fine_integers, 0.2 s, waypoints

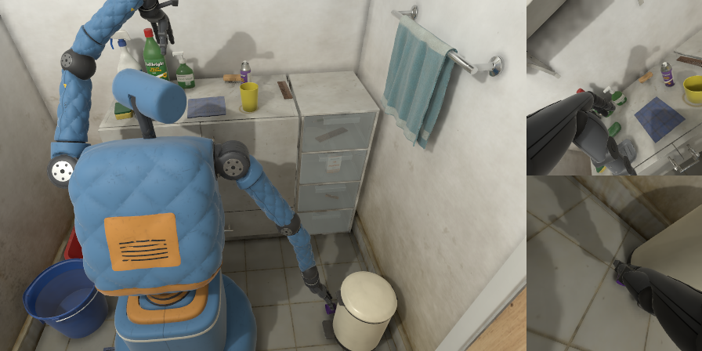R 118 -544 82, -2 39 -92, -15 -91 -38, 27, tips 58 103 74, 33 143 97, 6 150 105, -22 144 97. L 525 -48 1105, -5 0 -100, -100 0 5, 96, tips 17 13 122, 29 -106 123, 6 -107 125, -18 -107 121. Camera -639 -290 1501, 75 -5 -66, -8 -100 -2
11820,-54423,8203,-27348,2053,753,2734,5825,10279,7435,3332,14277,9681,560,15049,10475,-2189,14438,9701,52539,-4832,110473,21966,-21969,-569,9600,1686,1263,12196,2906,-10597,12349,560,-10689,12459,-1799,-10702,12099

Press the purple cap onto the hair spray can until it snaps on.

11695,-54326,8098,-27346,2056,762,2704,5846,10293,7382,3327,14222,9743,560,15320,10114,-2191,14409,9734,52518,-4837,110477,21961,-21967,-576,9600,1686,1263,12196,2906,-10596,12349,560,-10689,12459,-1799,-10702,12099
